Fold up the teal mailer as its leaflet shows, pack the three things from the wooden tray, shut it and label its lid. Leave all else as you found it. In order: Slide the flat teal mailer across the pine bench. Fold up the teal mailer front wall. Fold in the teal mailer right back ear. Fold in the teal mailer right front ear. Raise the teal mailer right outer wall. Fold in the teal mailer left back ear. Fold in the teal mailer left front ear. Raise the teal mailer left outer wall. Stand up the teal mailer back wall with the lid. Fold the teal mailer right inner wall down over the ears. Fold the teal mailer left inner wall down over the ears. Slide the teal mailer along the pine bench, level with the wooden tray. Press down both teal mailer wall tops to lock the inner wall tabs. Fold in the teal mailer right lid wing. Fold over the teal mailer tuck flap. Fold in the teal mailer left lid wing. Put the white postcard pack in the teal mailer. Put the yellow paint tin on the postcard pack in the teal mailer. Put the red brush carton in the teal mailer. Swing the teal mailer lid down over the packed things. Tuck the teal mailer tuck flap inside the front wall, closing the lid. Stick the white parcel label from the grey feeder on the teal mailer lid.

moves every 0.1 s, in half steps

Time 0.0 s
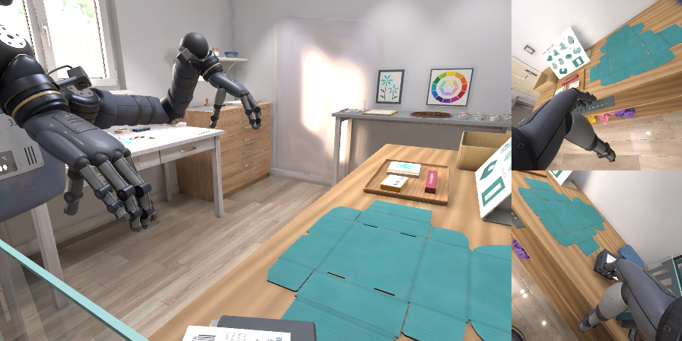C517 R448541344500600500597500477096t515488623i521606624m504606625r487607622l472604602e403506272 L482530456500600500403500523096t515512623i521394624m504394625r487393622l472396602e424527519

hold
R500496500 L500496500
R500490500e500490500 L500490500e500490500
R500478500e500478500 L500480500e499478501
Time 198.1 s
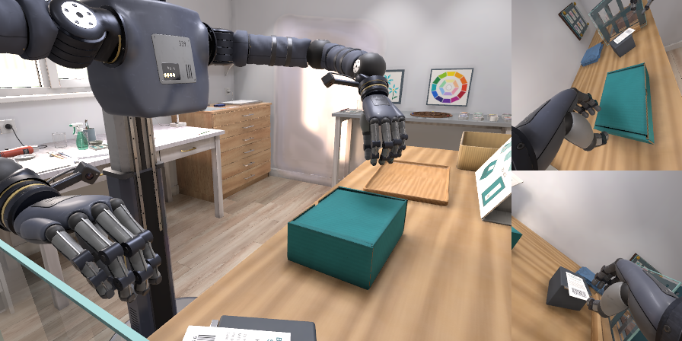C517 R466550318558576472569435466026t515526625i521567625m504567625r488568622l473570610e361479348 L561543416500600491502509600043t515482624i521425626m504425625r487424622l472422609e550484521

R504522496493502487500
R507542496486502472500
R508552497484500467500
R510552496484500467500
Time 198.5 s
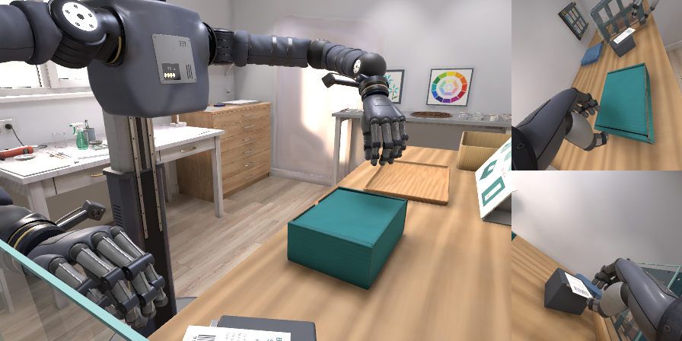C517 R468558317571561465555421473026t515526625i521567625m504567625r488568622l473570610e366488346 L561543416500600491502509600043t515482624i521425626m504425625r487424622l472422609e550484521

R517546494487500473500
R525540492490500482500
R533524484494500492500
R537514483
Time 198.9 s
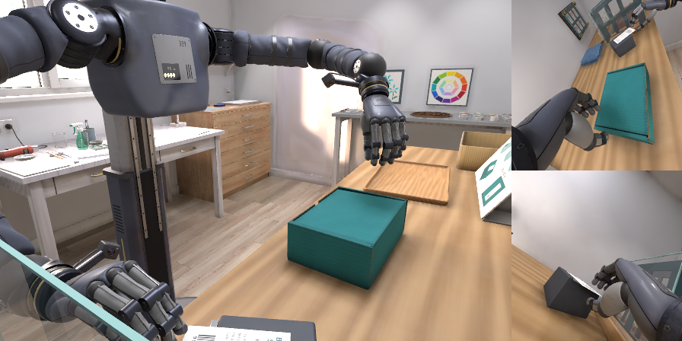C517 R474565314578550462545413478026t515526625i521567625m504567625r488568622l473570610e375502345 L561543416500600491502509600043t515482624i521425626m504425625r487424622l472422609e550484521

R534506483500500500500
R528502486
R517500492
R506500497
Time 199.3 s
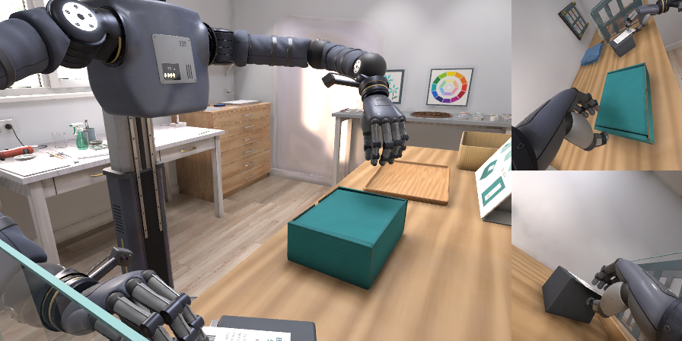C517 R479566311578550462545413478026t515526625i521567625m504567625r488568622l473570610e378506345 L561543416500600491502509600043t515482624i521425626m504425625r487424622l472422609e550484521

hold
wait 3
R500498503
hold
hold
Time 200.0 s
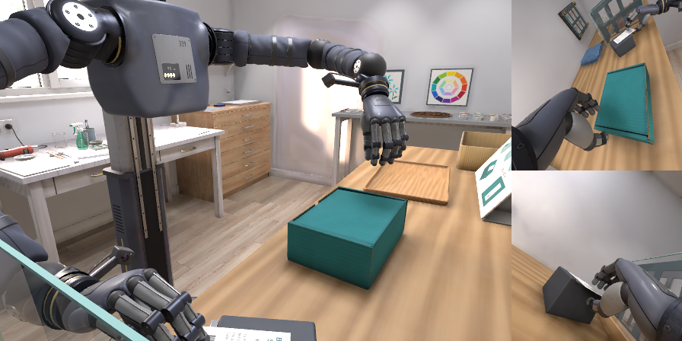C517 R479565312578550462545413478026t515526625i521567625m504567625r488568622l473570610e378506345 L561543416500600491502509600043t515482624i521425626m504425625r487424622l472422609e550484521

hold
Rt500506500i500495500m500495500r500495500l500495500
hold
Ri500495500m500494500r500495500l500495500
Rt500505500i500495500m500494500r500495500l500494500
